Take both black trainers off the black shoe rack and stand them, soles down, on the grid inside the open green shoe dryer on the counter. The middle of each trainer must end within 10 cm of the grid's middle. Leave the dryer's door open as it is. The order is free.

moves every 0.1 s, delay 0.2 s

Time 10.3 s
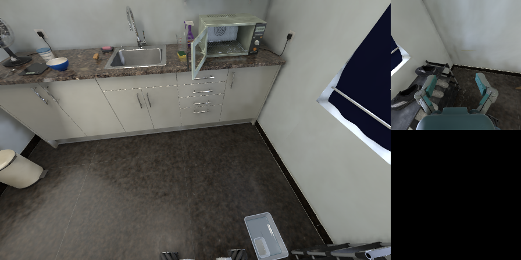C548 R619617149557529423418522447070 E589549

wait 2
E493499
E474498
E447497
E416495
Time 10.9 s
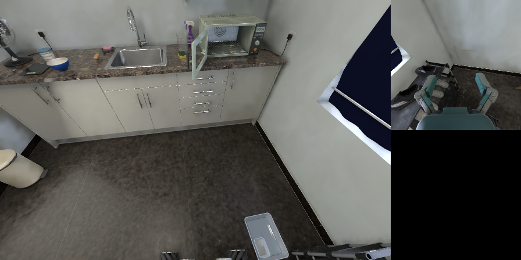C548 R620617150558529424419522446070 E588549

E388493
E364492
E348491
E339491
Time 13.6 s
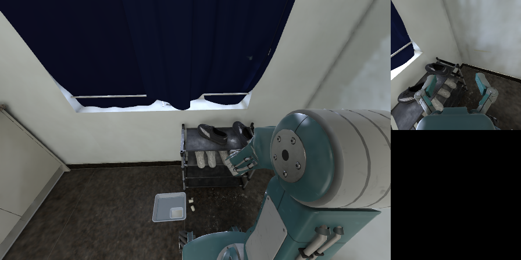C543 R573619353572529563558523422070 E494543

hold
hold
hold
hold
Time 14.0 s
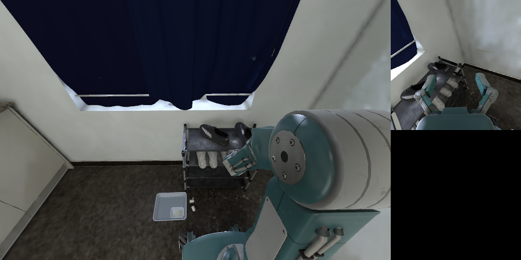C543 R572619353572529563559522422070 E494543

hold
hold
hold
hold
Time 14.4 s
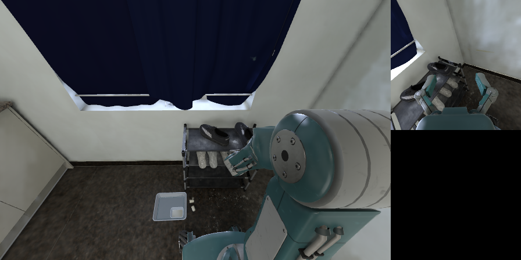C543 R573619353572529563559522422070 E494543

R512502507501510505474
R524505514502520510500
R527509517502525512500
R524512517503525514500
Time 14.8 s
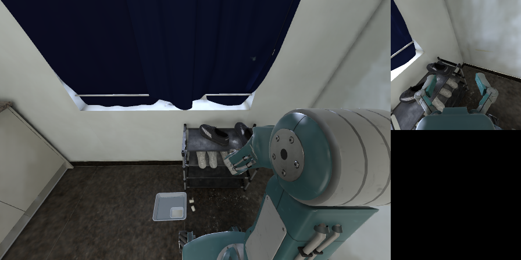C543 R575619355575530559553525419070 E494543

R520515518503524515500
R516517518504524516500
R512520520505523518500
R509521521506522519500
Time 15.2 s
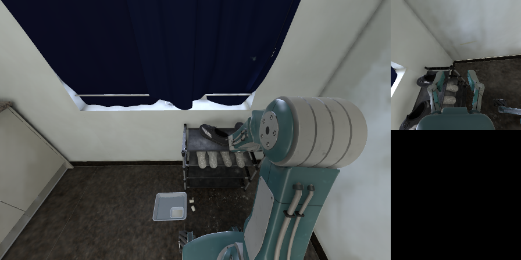C543 R586625363584546531515535408044 E494543

R506522524507521520500
R504523527508521521500
R501523529509520521500
R499523532510518521500
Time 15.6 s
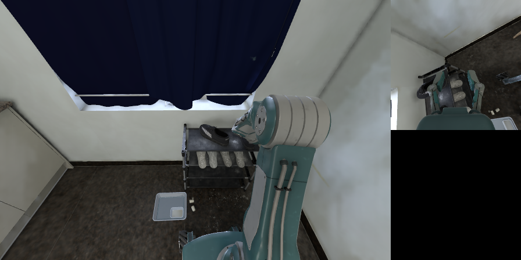C543 R590634373574567508473541413044 E494543

R498522536511517522500
R497521539512517522500
R497519541513516522500
R497517543514515522500
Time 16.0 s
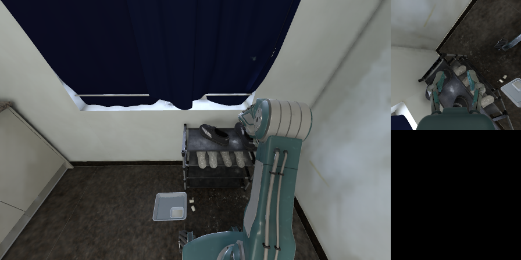C543 R590645387550587502437537432044 E494543

R498514544515514521500
R499512545516513521500
R502511545517513520500
R504510545518513520500
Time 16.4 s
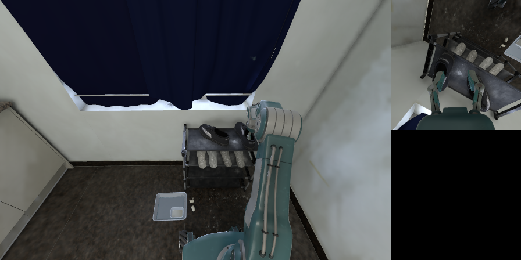C543 R589653406521597512414524455044 E494543

R506509544518513520500
R507510542518512520500
R509518536516512519500
R509525529513511517500
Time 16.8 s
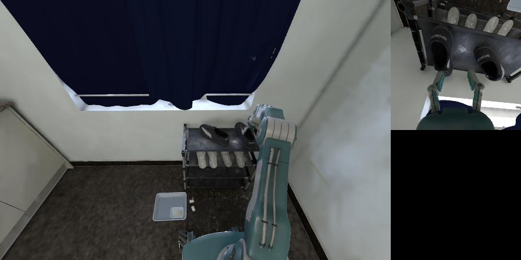C543 R590658427496594535403505477044 E494543

R506528515508507512500
R501525503503504506500
R499514498
R499504498500500501500
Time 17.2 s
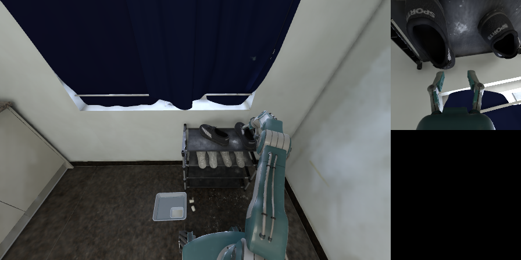C543 R594668439481583552402484491044 E494543

hold
hold
hold
hold
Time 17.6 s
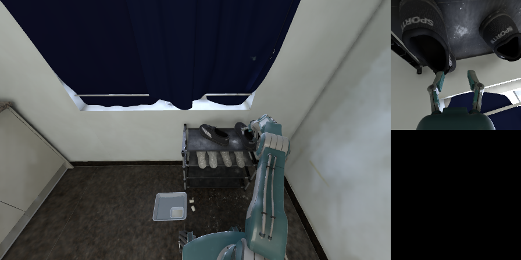C543 R594672439480582553402481492044 E494543

R499497498
R499496498
hold
hold
hold
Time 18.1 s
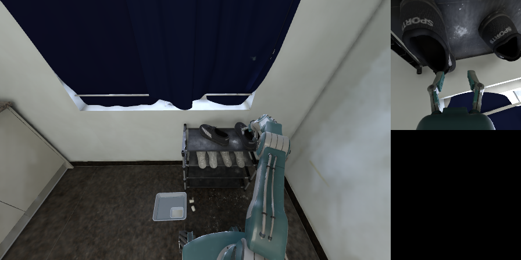C543 R594672439480582553402481492044 E494543

R500503501507502501500
R501507502513504502500
R502508502516504502500
R502507502516504502500
R501510503516505502500
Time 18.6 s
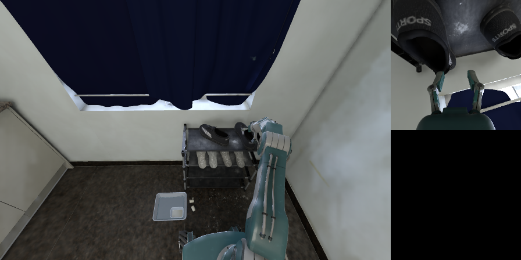C543 R594673439480578559402481492044 E494543

R501514505515505502500
R501519506509503501500
R500521506504501500500
R499519506
